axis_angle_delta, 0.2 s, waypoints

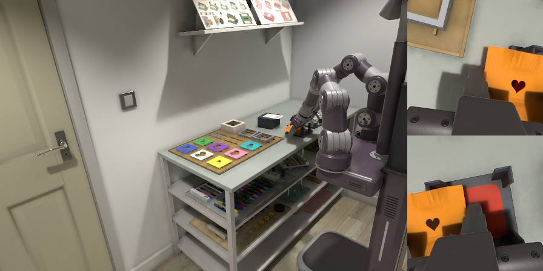R 457 -237 836, 48 4 -88, 7 -100 0, 0. L 445 -122 835, 47 3 -88, 6 -100 0, 0. Base. Camera -347 1185 1445, 72 -58 -37, -65 -75 -8

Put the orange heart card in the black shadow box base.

right position: 0.0 0.0 0.8; rotation: 0.12 0.69 0.71 0.1
left position: 0.0 0.0 1.0
